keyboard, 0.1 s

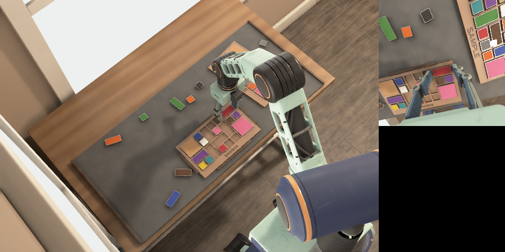R 32 1507 774, 0 100 0, 75 0 67, 62. Base. Camera 1547, -6 90 43, 100 7 0

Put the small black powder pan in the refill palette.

> r1 z6
